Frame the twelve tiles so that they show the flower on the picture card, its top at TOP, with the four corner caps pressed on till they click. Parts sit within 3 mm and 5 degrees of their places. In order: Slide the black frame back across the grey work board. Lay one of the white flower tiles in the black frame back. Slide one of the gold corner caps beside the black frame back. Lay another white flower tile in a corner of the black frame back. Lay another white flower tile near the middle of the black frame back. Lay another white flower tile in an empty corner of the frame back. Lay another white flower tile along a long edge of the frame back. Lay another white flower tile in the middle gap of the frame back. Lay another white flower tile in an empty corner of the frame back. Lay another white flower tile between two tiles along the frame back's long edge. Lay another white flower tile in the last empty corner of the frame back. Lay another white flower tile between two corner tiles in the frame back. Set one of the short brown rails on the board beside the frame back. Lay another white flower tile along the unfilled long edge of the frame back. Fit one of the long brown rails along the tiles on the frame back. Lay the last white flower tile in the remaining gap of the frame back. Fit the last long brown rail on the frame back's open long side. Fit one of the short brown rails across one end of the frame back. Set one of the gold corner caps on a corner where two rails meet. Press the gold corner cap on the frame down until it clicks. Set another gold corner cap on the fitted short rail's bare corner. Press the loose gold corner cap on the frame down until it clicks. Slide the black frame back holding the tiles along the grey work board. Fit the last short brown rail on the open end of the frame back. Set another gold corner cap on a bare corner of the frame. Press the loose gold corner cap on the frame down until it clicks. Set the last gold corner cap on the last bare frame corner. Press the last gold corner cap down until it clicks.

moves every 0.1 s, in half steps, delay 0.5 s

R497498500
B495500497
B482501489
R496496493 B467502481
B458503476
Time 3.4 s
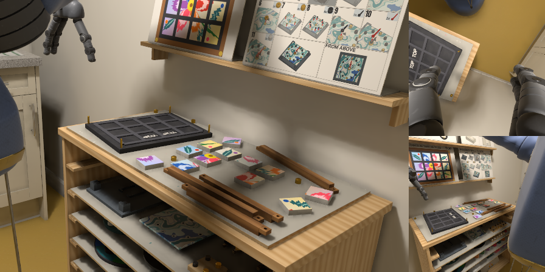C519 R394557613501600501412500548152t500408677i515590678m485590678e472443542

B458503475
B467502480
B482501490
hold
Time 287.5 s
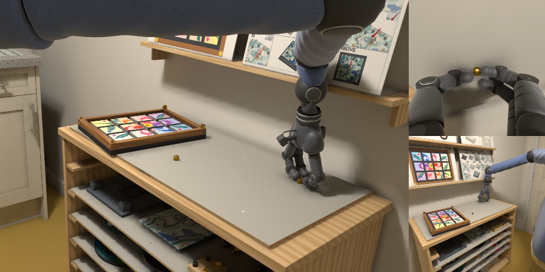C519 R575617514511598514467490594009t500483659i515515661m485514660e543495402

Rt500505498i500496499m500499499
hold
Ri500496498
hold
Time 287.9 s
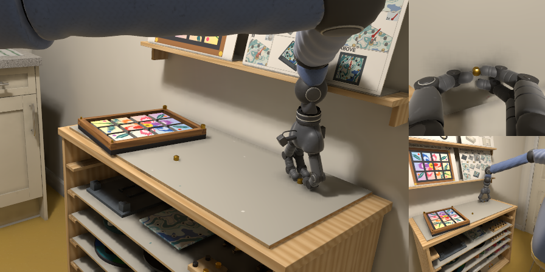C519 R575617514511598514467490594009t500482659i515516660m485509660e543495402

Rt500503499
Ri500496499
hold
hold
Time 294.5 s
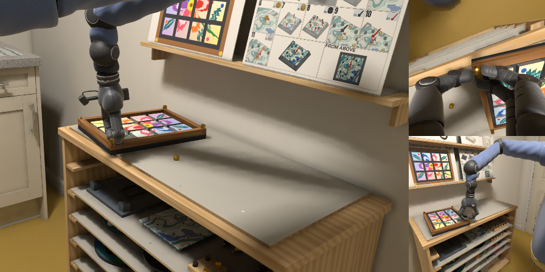C519 R445608546510598514467490594010t500482659i515518661m485510659e518478482

R497496500i500499500
R497492500
R496480499
R494470500497500503500t500502500i500497500m500498500e503482489
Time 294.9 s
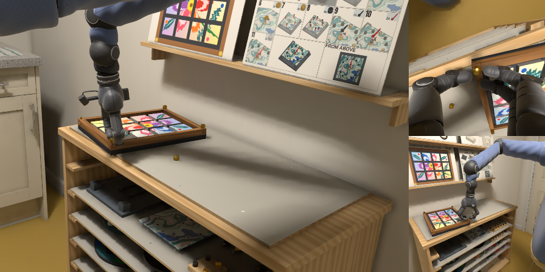C519 R445608546510598514467490594018t500479659i515521660m485519660e518478482

R490478505489500509500t500502499i500499500e500488494
R487492507482500513500t500502500i500498500
R486500506483500512500t500502499m500499499
R489500506489500509500t500499500i500500501m500499500
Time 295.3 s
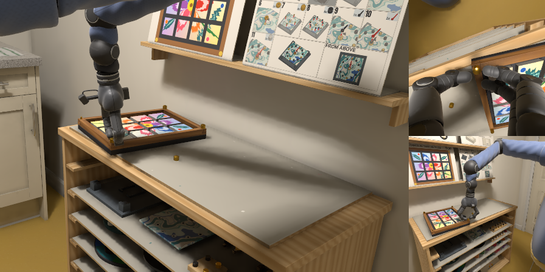C519 R445606546510598514467490594018t500479659i515520660m485520660e517477482

R493500502493500504500t500500501i500499500
R496498499496500502500t500500501
hold
R497498500t500500499
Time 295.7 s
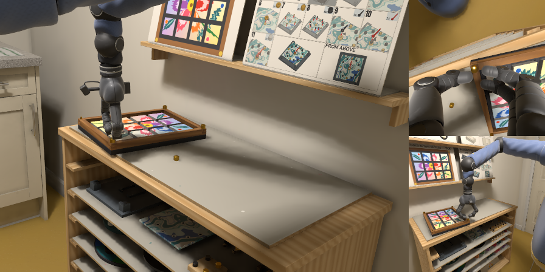C519 R442604547503600504467497594014t500481659i515518660m485518660e517476482

hold
hold
R496504502
R496508504
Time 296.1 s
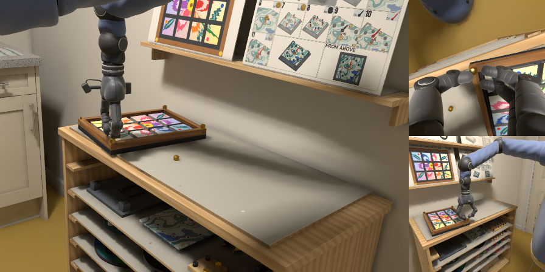C519 R442604548501600500467500595014t500481659i515517660m485517660e517476483

R497514503
R497516500t500500501
R499524499501500501500
R499530499
R497534500
R497534503500500500500t500498506
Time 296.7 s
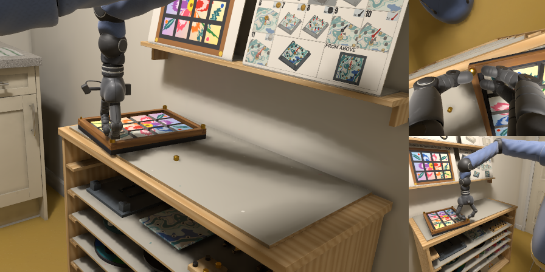C519 R442605548501600500467500595014t500481657i515517660m485517660e516478484

R497532503t500497509
Rt500497511
R497528506t500496513
Rt500495514
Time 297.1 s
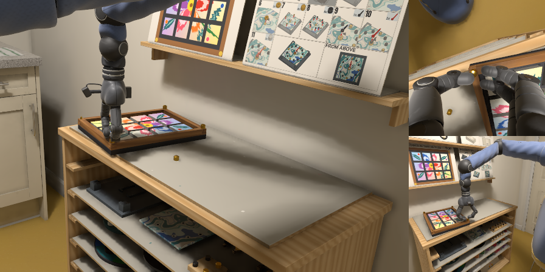C519 R442607547500600500467500594011t500484651i515517660m485517660e517480484

Rt500494516
Rt500493517
R496528507t500493517
R495516509t500491518
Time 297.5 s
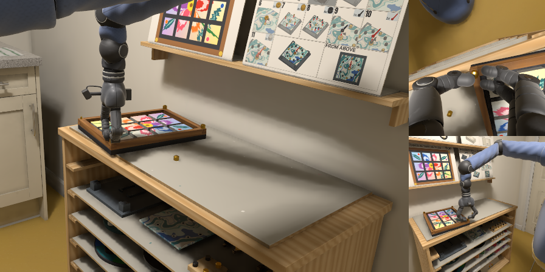C519 R442608547500600500467500594010t500485649i515517660m485517660e517481484

R495502511t500490518e499498501
R496494507t500489516e500492497
R500488503t500490513e503490491
R514480497t500490510
R534474491501502499500t500491505i500501500m500501500
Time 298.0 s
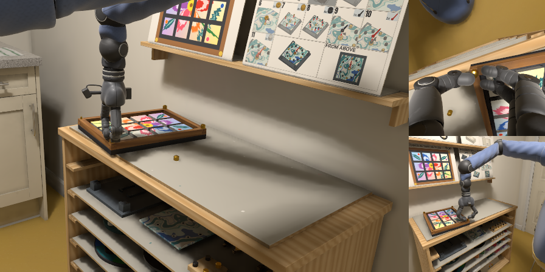C519 R442607547500600500467500594011t500484654i515517660m485517660e517480484

R566486483501504501500t500497499
R594504479501506501500t500505491e546512425
R608520479500508500500t500507490m500501500e546516422
R608524481501508499500t500506492e539522430
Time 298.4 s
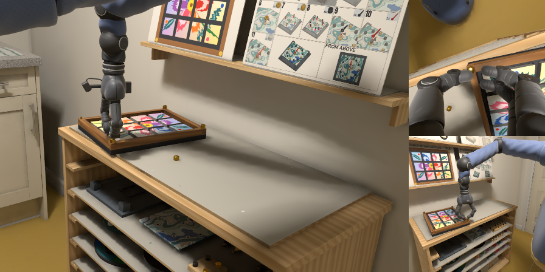C519 R443602549500600499467500594018t500477668i515517660m485517660e517476483

R608526481500508497500e536524432
R603524482500508497500e532520434
R580520485501506499500e523518450
R553512490501504499500
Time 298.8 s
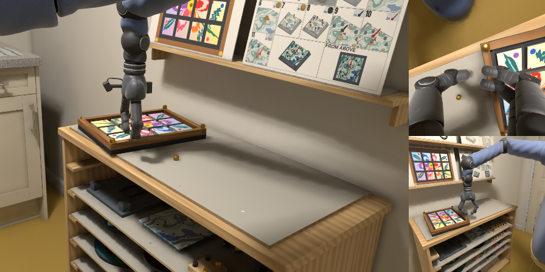C519 R462603545499600500472500596019t500477663i515518660m485518660e526477467

R527506495
R507502498
hold
hold
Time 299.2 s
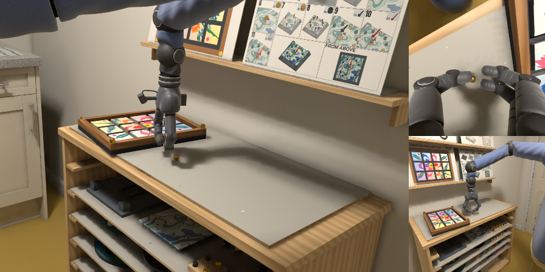C519 R485609541499600500477499597016t500480659i515518660m485518660e533481454

R499498499
hold
hold
hold
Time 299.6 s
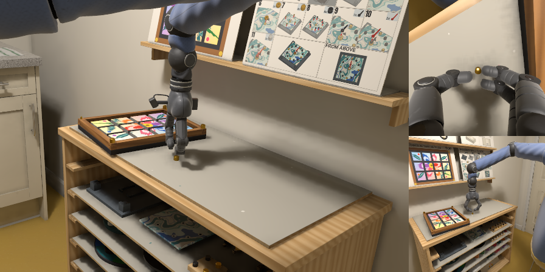C519 R489610540500600500478500597016t500480659i515518660m485518660e533481451

R499512499
R499526499499502499500
R500528500
R499522501
R496514499
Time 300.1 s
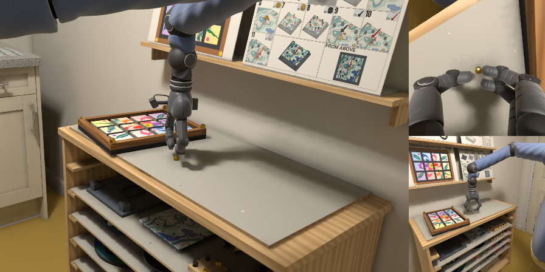C519 R489610540500600500478500597016t500480659i515518660m485518660e534481451

R497508497
R499504499
R497500500
Rt500503500i500496500m500496500
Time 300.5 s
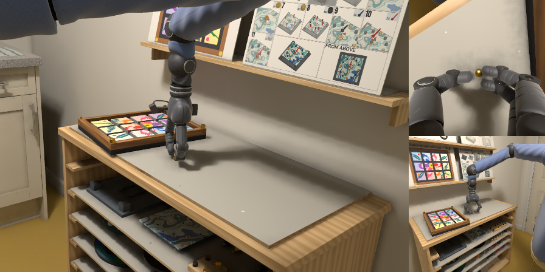C519 R489615540500600500479501598016t500480659i515518660m485519660e534485453

Rt500504500i500495500m500495500
hold
Rt500504500i500495500m500495500
Rt500504500i500495500m500495500
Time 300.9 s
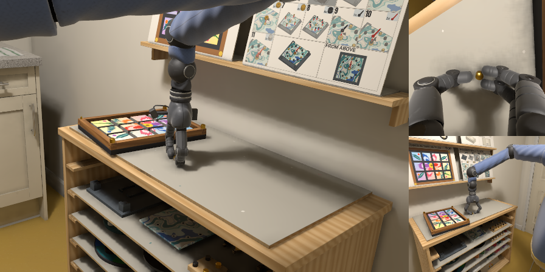C519 R489617540500600500479500598016t500480659i515518660m485519660e534486453

Ri500495500m500495500
Rt500499500i500501500m500495500
Rt500500499i500499499m500500499
Rt500502498i500497498m500500499
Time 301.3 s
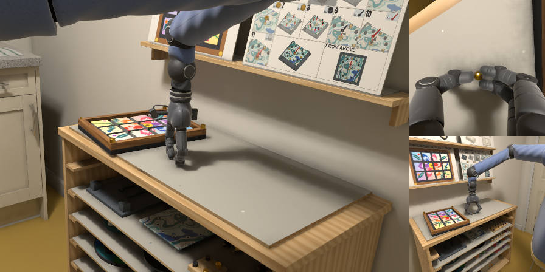C519 R489617540500600500479500598008t500483659i515514660m485514660e534486453

Rt500504498i500496498m500500499
hold
hold
Rm500498499
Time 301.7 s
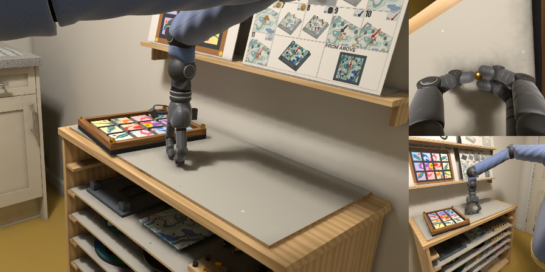C519 R489617540500600500479500598004t500484659i515512660m485509660e534486453

hold
hold
R496468502e498482496
R487442507e494466497
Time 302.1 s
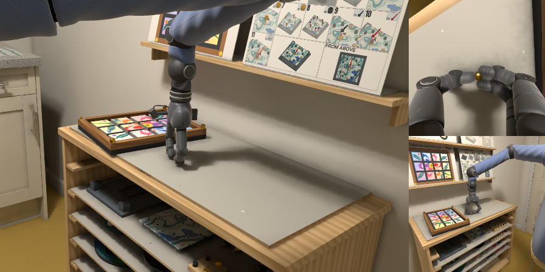C519 R489617540500600500479500598003t500485658i515512660m485510659e534486453

R457446525e484472529
R428466547e472486564
R407482563e460496592
R399490569e455502597
R397490568e449502598
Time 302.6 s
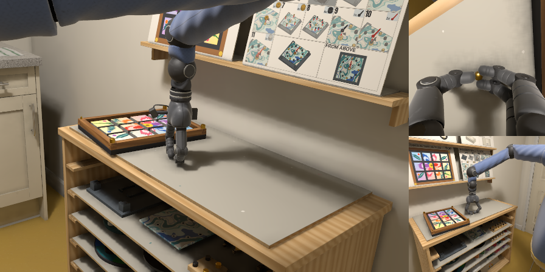C519 R489613541500600500479500598003t500485658i515512660m485510659e533482453

R397488568e446502592
R397488568e442504591
R394490568e436506591
R394490571e430502588
